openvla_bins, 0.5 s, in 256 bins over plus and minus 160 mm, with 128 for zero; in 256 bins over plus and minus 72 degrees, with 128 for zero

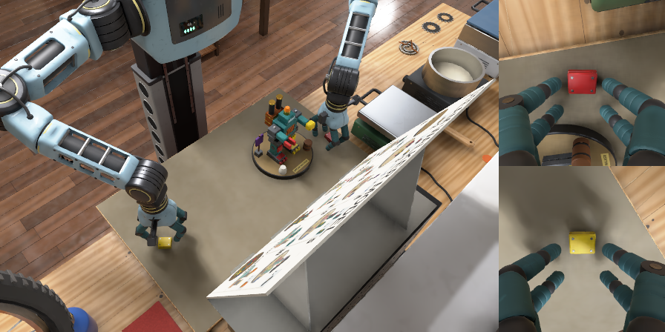R -207 158 973, -2 58 82, -100 2 -4, 44, tips 19 -30 131, 19 30 131, -19 30 131, -19 -30 131. L 229 -85 1175, -2 58 82, 54 70 -48, 44, tips 19 30 131, 19 -30 131, -19 -30 131, -19 30 131. Base. Camera 1796, 2 -58 -81

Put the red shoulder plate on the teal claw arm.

128 128 128 128 128 128 102 128 128 128 128 128 128 128 128 128 128 128 128 128 129 129 128 128 128 51 128 119 128 128 138 128 128 138 128 128 118 128 128 128 128
